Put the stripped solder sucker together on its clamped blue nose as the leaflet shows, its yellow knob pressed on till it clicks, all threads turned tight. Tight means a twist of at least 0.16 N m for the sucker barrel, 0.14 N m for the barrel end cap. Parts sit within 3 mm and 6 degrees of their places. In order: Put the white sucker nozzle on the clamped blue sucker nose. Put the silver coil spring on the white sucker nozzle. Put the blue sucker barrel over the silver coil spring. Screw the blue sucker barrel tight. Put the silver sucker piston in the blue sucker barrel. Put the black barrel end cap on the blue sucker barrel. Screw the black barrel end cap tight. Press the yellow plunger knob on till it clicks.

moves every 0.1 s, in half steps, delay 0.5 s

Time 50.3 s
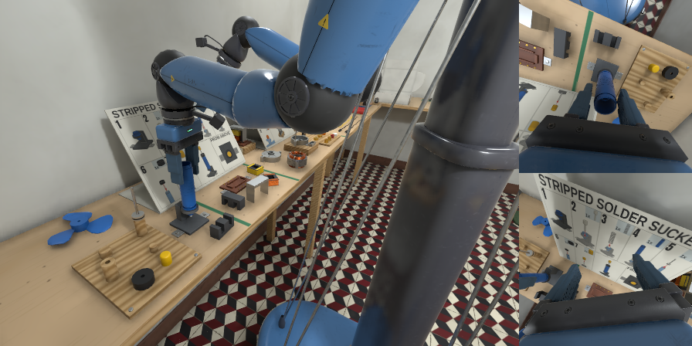C527 R458539442443582506496489599094e559516404 L458570380500600500470499405047e517512326

L502500499502390499500
L500500500502390499500
L500500500500390500500
L500500500500392500500
L500500500500392500500
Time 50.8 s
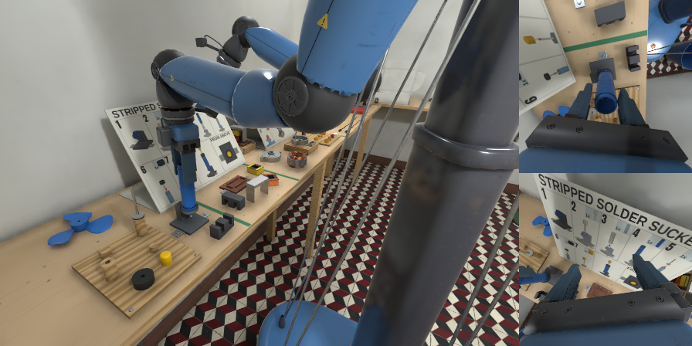C527 R458539442443582506496489599094e559516404 L458570380500600499574500433047e517512326

L500500500500398500500
L501498502500436500500
L500498500500478500500
hold
L502500499500500500500
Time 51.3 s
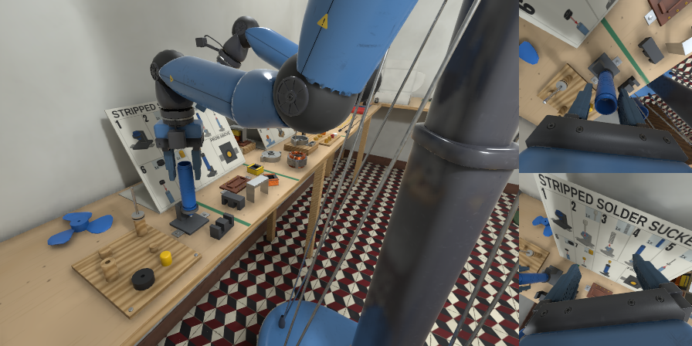C527 R458539442443582506496489599094e559516404 L458570380500600500598500520047e517512326

hold
L500500500500500500476
hold
hold
hold
hold
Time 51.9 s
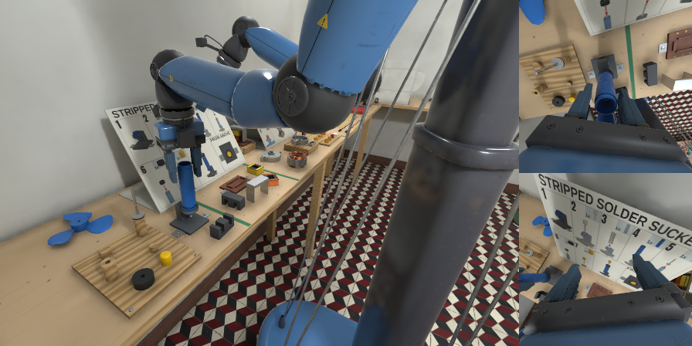C527 R458539442443582506496489599094e559516404 L458570380500600500583500556047e517512326

hold
L500500500500508500500
L500500500500546500500
L500500500500588500500
L500500500500606500500
L500500500500610500500
L500500500500610500500
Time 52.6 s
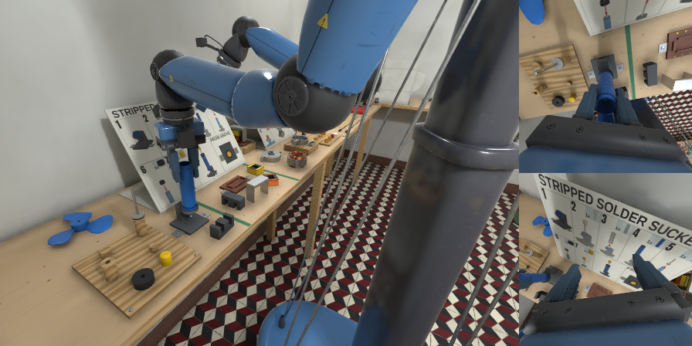C527 R458539442443582506496489599094e559516404 L458570380501600500583500555033e517512326

L500500500500610500500
L500500500500610500500
L500500500500610500500
L500500500500610500500
L500500500500610500500
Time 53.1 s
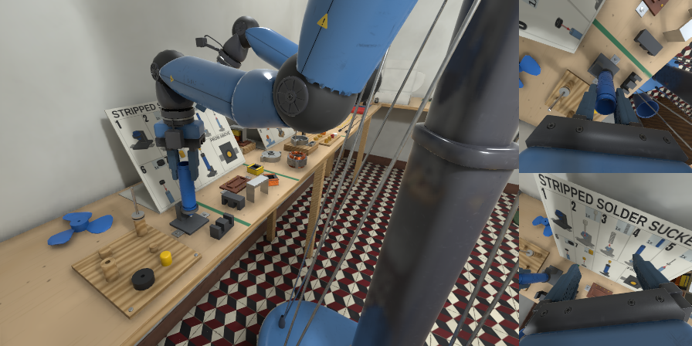C527 R458539442443582506496489599094e559516404 L458570380500600500599500483033e517512326

L500500500500610500500
L500500500500610500500
L500500500500610500500
L500500500500608500500
L500500500500608500500
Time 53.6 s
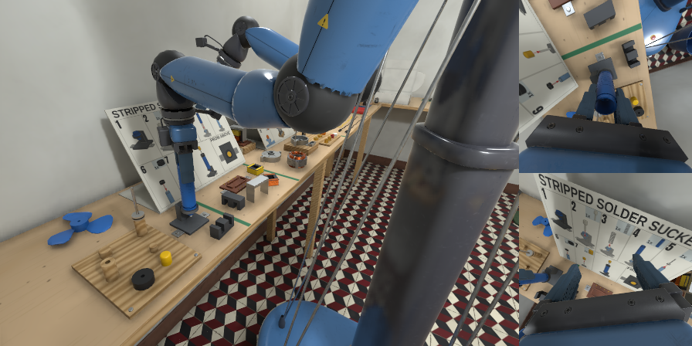C527 R458539442443582506496489599094e559516404 L458570380500600500535500406033e517512326

L500500500500610500500
L500500500500612500500
L500500500500610500500
L500500500500610500500
L500500500500610500500
